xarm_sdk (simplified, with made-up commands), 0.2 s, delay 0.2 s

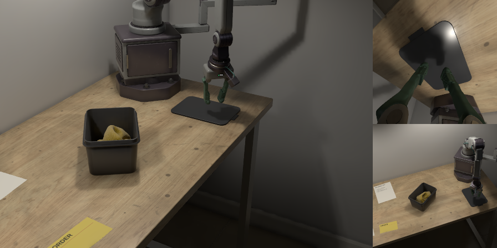R 251 159 917, -21 0 -98, 0 -100 1, 30. Camera 1614 -361 1585, -84 27 -47, 29 96 2
arm.set_servo_cartesian([251.1, 159.1, 916.5, 179.7, 12.1, -0.3])
arm.set_gripper_position(252)

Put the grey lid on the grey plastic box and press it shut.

arm.set_servo_cartesian([251.2, 160.6, 901.4, 179.8, 12.1, -0.3])
arm.set_gripper_position(507)
